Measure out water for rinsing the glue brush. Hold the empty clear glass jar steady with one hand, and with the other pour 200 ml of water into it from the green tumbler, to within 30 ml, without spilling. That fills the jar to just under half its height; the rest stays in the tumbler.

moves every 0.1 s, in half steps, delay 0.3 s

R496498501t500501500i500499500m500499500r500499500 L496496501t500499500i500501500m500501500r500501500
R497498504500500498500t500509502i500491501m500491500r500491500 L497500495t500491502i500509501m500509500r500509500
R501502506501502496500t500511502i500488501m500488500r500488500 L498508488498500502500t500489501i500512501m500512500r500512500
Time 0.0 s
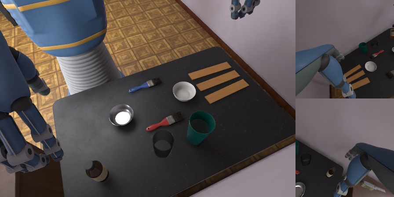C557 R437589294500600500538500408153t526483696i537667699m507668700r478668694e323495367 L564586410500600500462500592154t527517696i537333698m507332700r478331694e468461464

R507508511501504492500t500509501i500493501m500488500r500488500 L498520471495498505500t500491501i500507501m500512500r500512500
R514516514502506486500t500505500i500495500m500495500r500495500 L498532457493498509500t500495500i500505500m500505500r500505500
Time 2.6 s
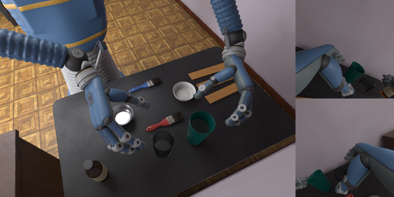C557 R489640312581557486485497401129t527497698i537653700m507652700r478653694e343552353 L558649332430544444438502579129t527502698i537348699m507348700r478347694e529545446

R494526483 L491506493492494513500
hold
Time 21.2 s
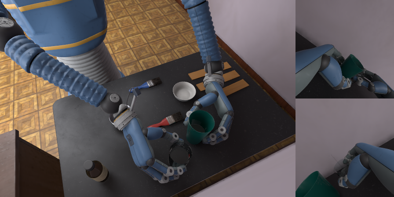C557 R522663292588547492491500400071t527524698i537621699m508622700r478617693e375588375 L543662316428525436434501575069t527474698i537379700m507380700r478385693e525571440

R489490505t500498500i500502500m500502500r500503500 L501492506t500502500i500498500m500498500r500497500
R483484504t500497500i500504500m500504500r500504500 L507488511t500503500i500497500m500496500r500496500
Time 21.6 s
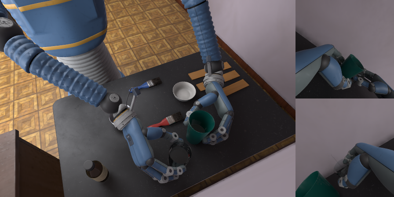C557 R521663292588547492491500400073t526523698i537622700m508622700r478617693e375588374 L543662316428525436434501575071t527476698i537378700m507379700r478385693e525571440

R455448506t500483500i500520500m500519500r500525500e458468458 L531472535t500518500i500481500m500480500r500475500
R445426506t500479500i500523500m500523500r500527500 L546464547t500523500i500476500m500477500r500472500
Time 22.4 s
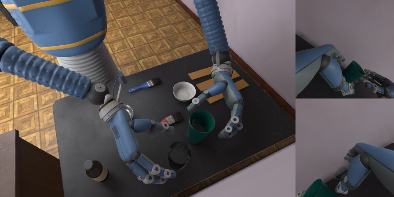C557 R510648293588547490489499401129t526497698i537652700m507652700r478652694e359572361 L554655325428525435434501575129t527503698i537348700m507348700r478348694e530565446

R482442501 L530484533
R488464502 L516488518
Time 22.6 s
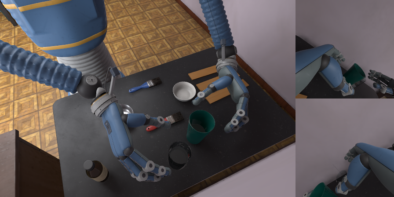C557 R506638293588547490489499401129t526497698i537652700m508652700r478653694e354564357 L560653331428525436434501575130t527503698i537348700m507348700r478347694e533563449

L508492511
hold
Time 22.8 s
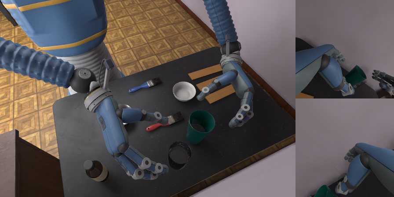C557 R504632293588547491490500401129t526497698i537653700m508652700r478653694e351558356 L564651335428525436434501575129t527503698i537348700m507348700r478347694e534562452

L497494504
hold
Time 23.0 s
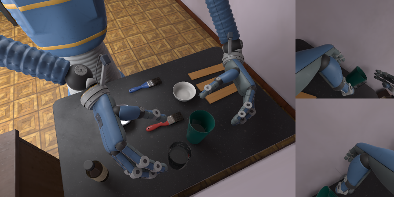C557 R503628293588547491490500400129t526497698i537653700m508652700r478653694e350555355 L566650336428525436434501575129t527502698i537348700m507348700r478347694e535562453

hold
R496496501
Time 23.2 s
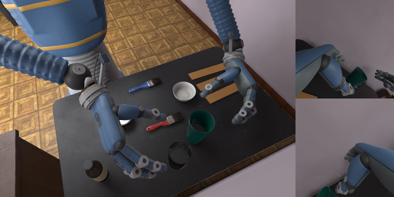C557 R503628294588548492491500400129t526497698i537653700m508652700r478653694e349554355 L567650337428525436434501575129t527502698i537348700m507348700r478347694e535562453

hold
hold
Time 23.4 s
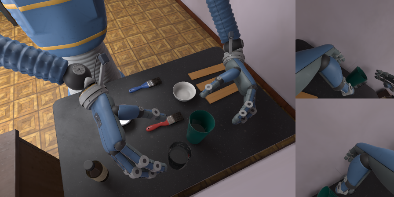C557 R503628293588547492491500400129t526497698i537653700m508652700r478653694e349554355 L567650337428525436434501575129t527502698i537348700m507348700r478347694e535562453

L498494500
Le488528486
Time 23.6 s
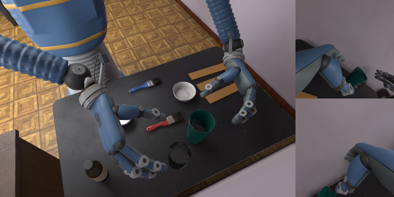C557 R503628294588547492491500400129t526497698i537653700m508652700r478653694e349554355 L567650337428525436434501575129t527502698i537348700m507348700r478347694e536562453

hold
L496494501
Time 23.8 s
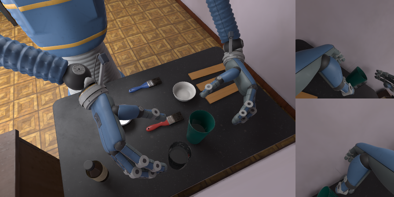C557 R503628294588547492491500400129t526497698i537653700m508652700r478653694e349554355 L567650337428525436434501575129t527502698i537348700m507348700r478347694e536562453

hold
hold
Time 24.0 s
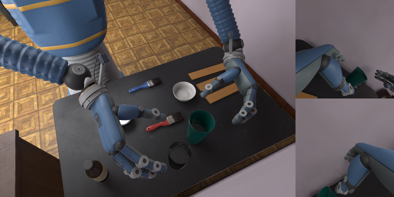C557 R503628293588547492491500400129t526497698i537653700m508652700r478653694e349554355 L567650337428525436434501575129t527502698i537348700m507348700r478347694e535562453

hold
hold
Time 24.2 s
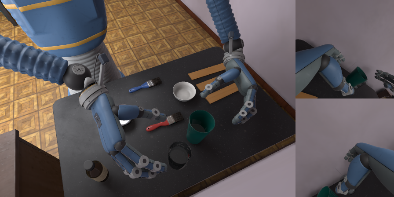C557 R503628293588547492491500400129t526497698i537653700m508652700r478653694e349554355 L567650336428525436434501575129t527502698i537348700m507348700r478347694e535562452

hold
hold
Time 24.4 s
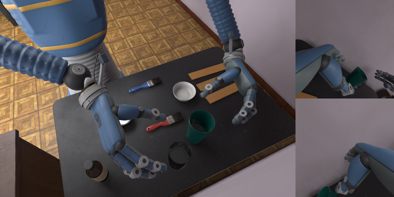C557 R503628293588547492491500400129t526497698i537653700m508652700r478653694e349554355 L567650336428525436434501575129t527502698i537348700m507348700r478347694e535562452

hold
hold
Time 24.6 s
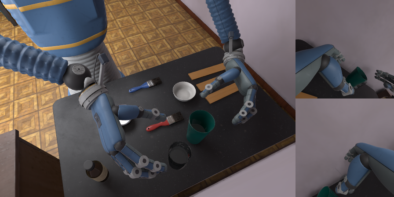C557 R503628293588547492491500400129t526497698i537653700m508652700r478653694e349554355 L567650336428525436434501575129t527502698i537348700m507348700r478347694e535562452

hold
hold
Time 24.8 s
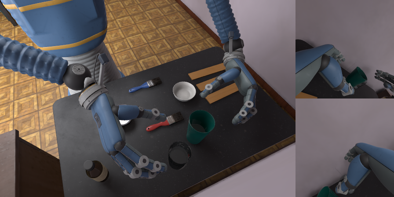C557 R503628293588547492491500400129t526497698i537653700m508652700r478653694e349554355 L567650336428525436434501575129t527502698i537348700m507348700r478347694e535562452

hold
hold
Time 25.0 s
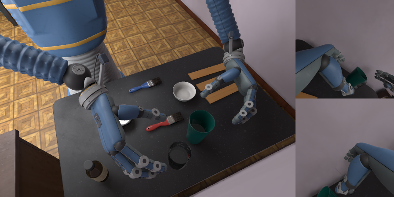C557 R503628293588547492491500400129t526497698i537653700m508652700r478653694e349554355 L567650336428525436434501575129t527502698i537348700m507348700r478347694e535562452

hold
hold
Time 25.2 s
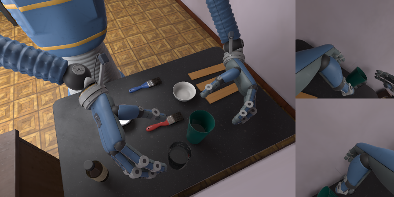C557 R503628293588547492491500400129t526497698i537653700m508652700r478653694e349554355 L567650336428525436434501575129t527502698i537348700m507348700r478347694e535562452

hold
hold
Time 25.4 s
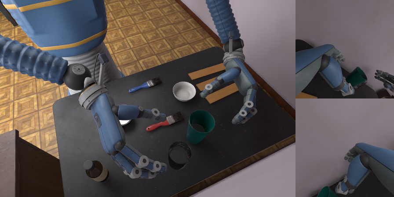C557 R503628293588547492491500400129t526497698i537653700m508652700r478653694e349554355 L567650336428525436434501575129t527502698i537348700m507348700r478347694e535562452

hold
hold
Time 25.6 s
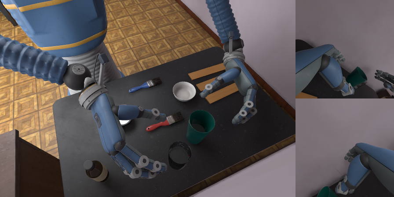C557 R503628293588547492491500400129t526497698i537653700m508652700r478653694e349554355 L567650336428525436434501575129t527502698i537348700m507348700r478347694e535562452

done
